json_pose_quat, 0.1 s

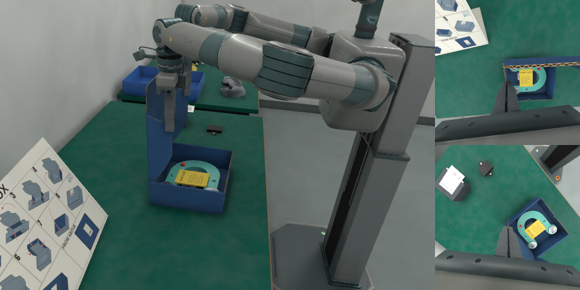R 633 51 282, 0 -1 -100, -61 79 0, 2. L 626 337 281, -1 1 -100, 5 -100 -1, 2. Base. Camera 435 1194 715, 5 -87 -48, -99 -10 8
{"right": {"position": [0.633, 0.051, 0.282], "rotation": [0.002, 0.325, -0.946, 0.003], "gripper": 0.002}, "left": {"position": [0.626, 0.337, 0.281], "rotation": [0.003, -1.000, -0.024, 0.004], "gripper": 0.002}, "base": [0.000, 0.000, 0.000]}

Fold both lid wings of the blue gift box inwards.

{"right": {"position": [0.621, 0.077, 0.281], "rotation": [-0.001, 0.121, -0.993, 0.004], "gripper": 0.000}, "left": {"position": [0.634, 0.312, 0.281], "rotation": [0.003, -0.972, -0.235, 0.000], "gripper": 0.000}}
